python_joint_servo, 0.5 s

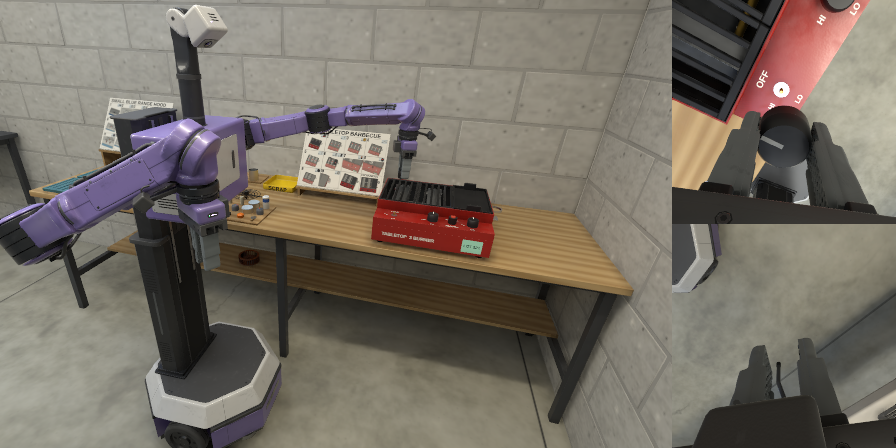R joints 124 101 85 119 -8 -162 39, 335 -459 315, 0 0 -100, 82 -58 0, 24. L joints 103 27 82 40 -40 -121 -110, 664 311 281, 0 1 -100, 27 -96 -1, 38. Torso joints 695. Base. Camera 683 -988 682, -18 88 -43, 98 21 4
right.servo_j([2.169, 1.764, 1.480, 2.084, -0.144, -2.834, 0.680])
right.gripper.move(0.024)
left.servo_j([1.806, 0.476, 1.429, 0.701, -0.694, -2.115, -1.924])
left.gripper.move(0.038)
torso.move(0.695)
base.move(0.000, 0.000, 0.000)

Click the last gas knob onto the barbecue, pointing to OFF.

right.servo_j([2.169, 1.763, 1.481, 2.084, -0.144, -2.834, 0.682])
left.servo_j([1.749, 0.586, 1.395, 0.906, -0.777, -1.956, -1.921])
left.gripper.move(0.030)
